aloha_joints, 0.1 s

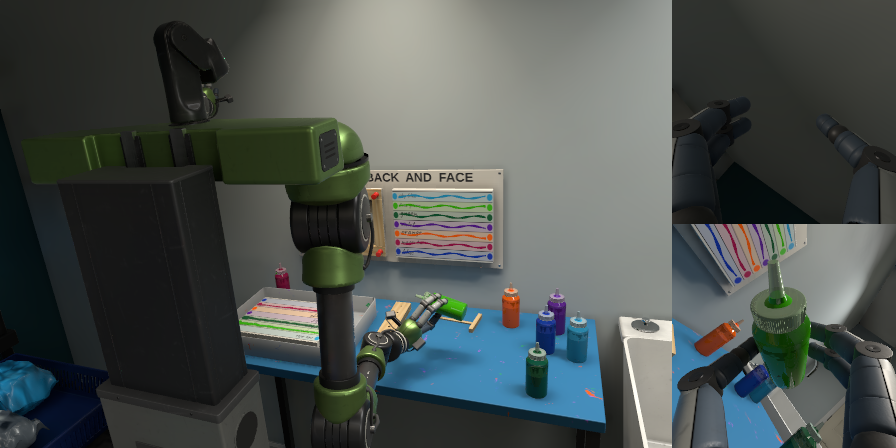R joints -10 -17 103 -73 -33 101, 545 -296 156, 71 -57 42, -57 -10 82, 42, tips 0 -30 146, 12 28 146, -12 29 146. L joints 20 62 100 0 -80 0, 757 465 775, 80 29 53, 50 18 -85, 65, tips 0 41 145, 12 -41 146, -12 -41 146. Torso joints 644. Base. Camera -678 -573 805, 87 39 -30, 38 -92 -10
[0.348, 1.080, 1.750, 0.002, -1.396, -0.002, 0.52, 0.000, 0.041, 0.145, 0.012, -0.041, 0.146, -0.012, -0.041, 0.146, -0.166, -0.289, 1.805, -1.281, -0.568, 1.769, 0.33, 0.000, -0.030, 0.146, 0.012, 0.028, 0.146, -0.012, 0.029, 0.146, 0.644, 0.000, 0.000, 0.000]

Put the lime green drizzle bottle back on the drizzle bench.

[0.348, 1.080, 1.751, 0.002, -1.396, -0.002, 0.52, 0.000, 0.042, 0.145, 0.012, -0.041, 0.146, -0.012, -0.041, 0.146, -0.053, -0.226, 1.786, -1.150, -0.569, 2.032, 0.21, 0.000, -0.021, 0.144, 0.012, 0.023, 0.145, -0.012, 0.022, 0.145, 0.645, 0.000, 0.000, 0.000]
